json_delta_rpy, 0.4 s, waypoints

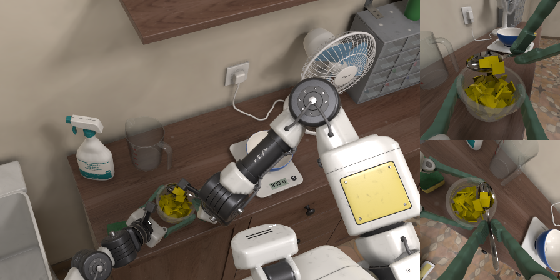R 565 -94 128, 58 -4 -82, 62 -63 47, 6. L 605 -38 68, 45 -80 -39, -89 -41 -20, 107. Camera -59 254 1349, 52 -30 -80, -42 -91 7

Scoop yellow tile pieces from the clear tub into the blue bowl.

{"right": {"position": {"x": -1.9, "y": -7.1, "z": -6.8}, "rotation": {"roll": 3.6, "pitch": 4.8, "yaw": 1.3}, "grip": 0.00}, "left": {"position": {"x": -6.8, "y": -13.1, "z": -7.2}, "rotation": {"roll": -3.9, "pitch": 2.2, "yaw": 7.5}, "grip": 0.83}}
